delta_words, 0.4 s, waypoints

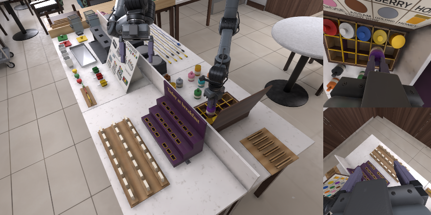R -120 415 633, -5 76 -64, -100 0 8, 94. L 223 791 735, 0 100 0, -88 0 -48, 16. Base. Camera 922, -5 73 68, 100 6 0

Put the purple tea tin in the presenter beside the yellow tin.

R down 1 tipaway 0 L down 20 cw 1 close 15 B500500500
